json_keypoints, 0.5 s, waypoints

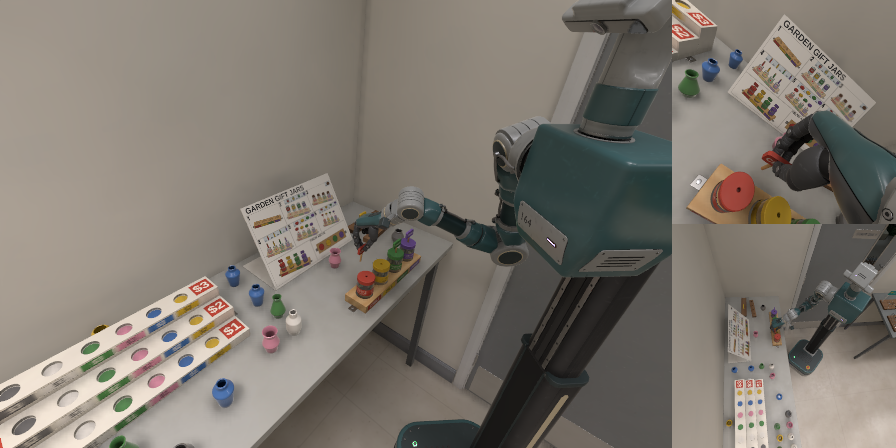R 359 -327 198, 9 -4 -99, 76 -64 10, 2, tips 15 38 124, 24 55 125, 7 54 125, -10 43 56, -22 42 51. Base. Camera 511 478 780, -7 -85 -53, -100 6 3
{"arm": {"points": [348.4, -322.1, 317.7, 350.9, -320.5, 197.2, 367.4, -334.4, 199.3], "thumb": [14.9, 37.7, 123.9], "index": [24.0, 54.7, 125.1], "middle": [6.6, 54.2, 125.4], "ring": [-10.5, 42.7, 56.0], "little": [-22.1, 42.3, 51.0]}, "base": [0.0, 0.0, 0.000]}

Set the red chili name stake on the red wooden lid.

{"arm": {"points": [329.6, -297.7, 292.8, 333.0, -296.9, 172.5, 346.5, -311.5, 174.4], "thumb": [17.0, 56.6, 116.8], "index": [21.9, 45.9, 121.5], "middle": [5.5, 44.2, 120.4], "ring": [-10.7, 43.0, 55.7], "little": [-21.3, 41.1, 52.2]}, "base": [0.4, 0.0, 0.000]}
